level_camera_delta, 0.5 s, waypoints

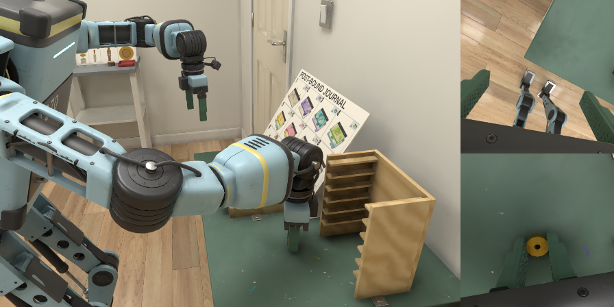R 120 528 592, -1 100 0, 10 1 99, 24. L -120 383 1041, 0 100 0, 42 0 -91, 110. Base. Camera 543, -2 46 89, 100 3 0

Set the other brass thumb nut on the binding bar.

R494446527500489500490 L500500500 B500500500
